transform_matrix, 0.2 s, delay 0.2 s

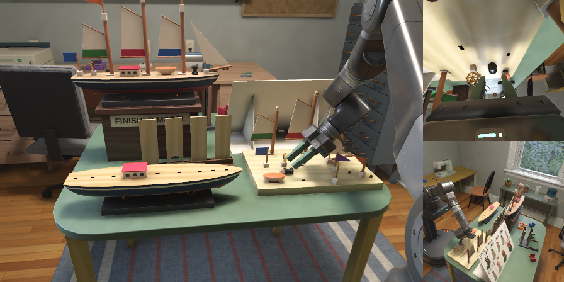R 624 -105 74, 6 70 -71, -100 8 0, 36. Base. Camera -97 303 524, 88 -18 -44, -19 -98 2
matrix: -0.060 -0.996 0.059 0.624 -0.711 0.084 0.698 -0.105 -0.700 0.000 -0.714 0.074; gripper: 0.036
base: 0.000 0.000 0.000

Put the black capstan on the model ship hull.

matrix: -0.061 -0.996 0.058 0.624 -0.712 0.084 0.697 -0.105 -0.699 0.002 -0.715 0.048
